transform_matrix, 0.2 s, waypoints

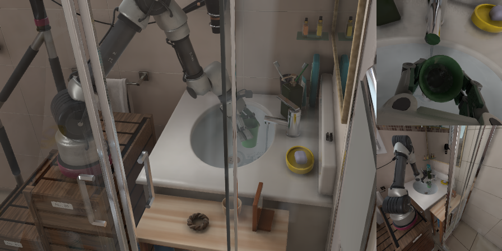R 758 239 13, 52 -10 -85, -19 -98 0, 69. Camera 926 -1038 878, -25 80 -54, 96 25 -7
matrix: 0.833 -0.186 0.521 0.758 -0.157 -0.983 -0.100 0.239 0.530 0.001 -0.848 0.013; gripper: 0.069

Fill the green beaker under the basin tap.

matrix: 0.831 -0.220 0.511 0.753 -0.182 -0.975 -0.123 0.207 0.526 0.009 -0.851 0.051; gripper: 0.055
